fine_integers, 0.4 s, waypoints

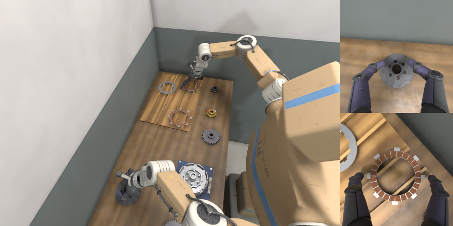R 403 -631 31, 21 -27 -94, -78 -62 0, 126, tips 0 -82 142, 0 81 143. L 640 103 86, 64 1 -77, 2 -100 0, 54, tips 0 36 146, 0 -35 147. Base. Camera 360 302 896, 14 -60 -79, -99 -16 -5
40250,-63137,3062,26590,-12858,4656,12610,0,-8221,14184,0,8150,14251,63957,10340,8611,-29443,-311,-10729,5427,0,3563,14612,0,-3524,14672,0,0,0

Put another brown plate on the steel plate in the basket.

40311,-63159,2098,26647,-12825,4663,12563,0,-8250,14137,0,8142,14258,63955,10406,8657,-29444,-311,-10733,5411,0,3512,14600,0,-3565,14684,76,-11,6
